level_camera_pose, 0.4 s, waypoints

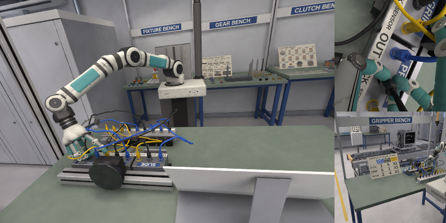R -372 399 504, 38 89 -26, -56 -1 -83, 6, tips 0 -13 132, 90 -29 144, 8 4 129, -2 11 129, -90 -29 145. Base. Camera 473, -4 41 91, 99 11 0
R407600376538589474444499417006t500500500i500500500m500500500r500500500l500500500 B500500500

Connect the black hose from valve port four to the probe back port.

R406599377539588473444499417028t500492500i523492483m505515504r489508503l478493485
